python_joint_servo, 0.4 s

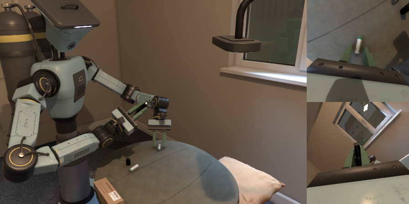R joints 19 59 -46 127 -100 -24 9, 432 -143 248, 68 63 37, 70 -42 -58, 17. L joints 53 13 -61 77 -111 74 -39, 489 -39 17, 1 -50 -86, -100 -2 0, 34. Torso joints 179. Camera 609 -1131 610, -12 94 -32, 99 12 -3
right.servo_j([0.323, 1.027, -0.807, 2.219, -1.751, -0.423, 0.156])
right.gripper.move(0.017)
left.servo_j([0.924, 0.223, -1.057, 1.340, -1.942, 1.287, -0.676])
left.gripper.move(0.034)
torso.move(0.179)

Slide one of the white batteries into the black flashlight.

right.gripper.move(0.000)
left.servo_j([0.923, 0.222, -1.057, 1.338, -1.943, 1.285, -0.677])
left.gripper.move(0.000)
